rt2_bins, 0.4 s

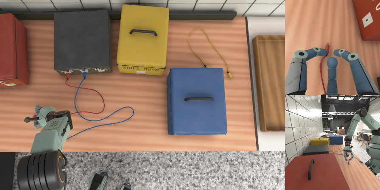R 332 442 38, -9 68 -73, 100 5 -8, 22, tips 0 -24 139, 10 6 147, 18 -11 96. Base. Camera 414 -34 1192, 17 6 -98, 41 -91 2

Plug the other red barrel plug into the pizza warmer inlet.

0 126 129 126 129 128 131 215 128 128 128 128 128 128 128 128 128 128 128 128
